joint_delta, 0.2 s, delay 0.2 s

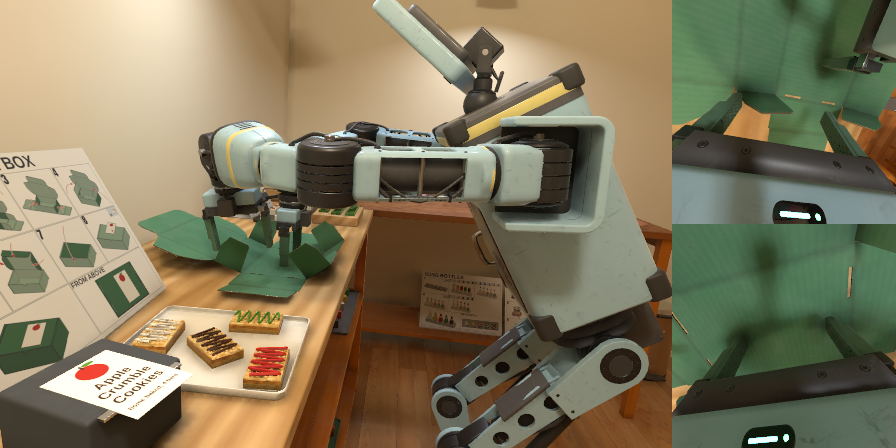R joints 125 11 -106 82 -83 76 -110, 536 -16 14, 0 0 -100, 0 -100 0, 109. L joints 117 21 -84 63 99 -93 -47, 610 121 72, -15 -18 -97, -99 1 15, 110. Torso joints 361. Base. Camera 287 994 326, 13 -97 -22, -99 -15 5

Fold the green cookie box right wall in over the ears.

R493495494493495497500501 L506544515606540461573499 B500500500
